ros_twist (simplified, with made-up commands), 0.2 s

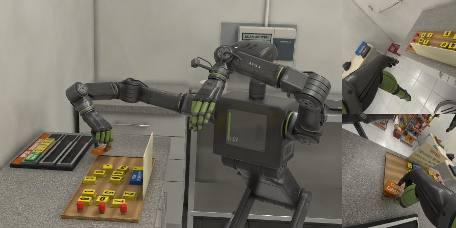R 417 -441 58, -1 -2 -100, -9 100 -2, 18, tips 15 23 124, 15 69 125, 7 43 67, -9 40 59, -21 39 54. L 427 -9 237, 0 0 -100, -100 0 0, 96, tips 15 12 123, 21 -106 124, 4 -106 125, -13 -107 122, -28 -104 102. Base. Camera 1712 714 671, -81 -53 -27, -55 83 3

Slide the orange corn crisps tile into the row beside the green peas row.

right_twist: {linear: {x: -0.056, y: -0.146, z: 0.001}, angular: {x: -0.07, y: 0.02, z: -1.63}}
right_gripper: {position: 0.003}
right_thumb: {thumb_x: 0.000, thumb_y: 0.000, thumb_z: 0.000}
right_index: {index_x: 0.000, index_y: 0.000, index_z: 0.000}
right_middle: {middle_x: 0.000, middle_y: 0.000, middle_z: -0.012}
right_ring: {ring_x: 0.000, ring_y: 0.004, ring_z: -0.008}
right_little: {little_x: -0.002, little_y: -0.001, little_z: -0.005}
left_twist: {linear: {x: -0.002, y: -0.001, z: 0.001}, angular: {x: 0.00, y: 0.00, z: 0.00}}
left_gripper: {position: 0.096}
left_thumb: {thumb_x: 0.000, thumb_y: 0.000, thumb_z: 0.000}
left_index: {index_x: 0.000, index_y: 0.000, index_z: 0.000}
left_middle: {middle_x: 0.000, middle_y: 0.000, middle_z: 0.000}
left_ring: {ring_x: 0.000, ring_y: 0.000, ring_z: 0.000}
left_little: {little_x: 0.000, little_y: 0.000, little_z: 0.000}
cmd_vel: {linear: {x: 0.000, y: 0.000}, angular: {z: 0.00}}
